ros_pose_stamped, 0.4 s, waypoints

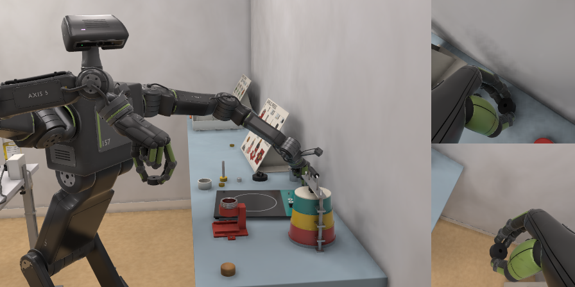R 489 -300 350, 1 -1 -100, 94 35 1, 21, tips 15 27 124, 25 63 126, 7 65 126, -11 43 56, -22 42 51. L 472 655 15, 11 10 -99, 14 -99 -8, 20, tips 16 -30 124, 24 -66 125, 5 -65 125, -10 -40 63, -21 -39 56. Base. Camera 1086 -1016 664, -51 82 -26, 85 52 -3
right_pose: {position: {x: 0.4888, y: -0.2997, z: 0.3501}, orientation: {x: 0.570, y: 0.822, z: 0.001, w: 0.007}}
right_gripper: {position: 0.0214}
right_thumb: {thumb_x: 0.0153, thumb_y: 0.0275, thumb_z: 0.1242}
right_index: {index_x: 0.0246, index_y: 0.0632, index_z: 0.1258}
right_middle: {middle_x: 0.0066, middle_y: 0.0645, middle_z: 0.1257}
right_ring: {ring_x: -0.0105, ring_y: 0.0426, ring_z: 0.0559}
right_little: {little_x: -0.0220, little_y: 0.0415, little_z: 0.0509}
left_pose: {position: {x: 0.4718, y: 0.6550, z: 0.0154}, orientation: {x: -0.995, y: -0.070, z: -0.060, w: 0.044}}
left_gripper: {position: 0.0204}
left_thumb: {thumb_x: 0.0156, thumb_y: -0.0303, thumb_z: 0.1237}
left_index: {index_x: 0.0240, index_y: -0.0661, index_z: 0.1251}
left_middle: {middle_x: 0.0051, middle_y: -0.0652, middle_z: 0.1250}
left_ring: {ring_x: -0.0098, ring_y: -0.0400, ring_z: 0.0627}
left_little: {little_x: -0.0209, little_y: -0.0395, little_z: 0.0565}
base: {forward: 0.0000, left: 0.0000, turn_left: 0.000}

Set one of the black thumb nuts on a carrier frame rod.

right_pose: {position: {x: 0.4887, y: -0.2993, z: 0.3503}, orientation: {x: 0.569, y: 0.822, z: 0.002, w: 0.007}}
right_gripper: {position: 0.0065}
right_thumb: {thumb_x: 0.0170, thumb_y: 0.0473, thumb_z: 0.1183}
right_index: {index_x: 0.0225, index_y: 0.0527, index_z: 0.1226}
right_middle: {middle_x: 0.0059, middle_y: 0.0557, middle_z: 0.1230}
right_ring: {ring_x: -0.0099, ring_y: 0.0421, ring_z: 0.0563}
right_little: {little_x: -0.0216, little_y: 0.0415, little_z: 0.0509}
left_pose: {position: {x: 0.4715, y: 0.6558, z: 0.0259}, orientation: {x: -0.995, y: -0.070, z: -0.059, w: 0.044}}
left_gripper: {position: 0.0057}
left_thumb: {thumb_x: 0.0191, thumb_y: -0.0622, thumb_z: 0.1096}
left_index: {index_x: 0.0213, index_y: -0.0495, index_z: 0.1190}
left_middle: {middle_x: 0.0055, middle_y: -0.0484, middle_z: 0.1173}
left_ring: {ring_x: -0.0098, ring_y: -0.0400, ring_z: 0.0587}
left_little: {little_x: -0.0211, little_y: -0.0405, little_z: 0.0532}
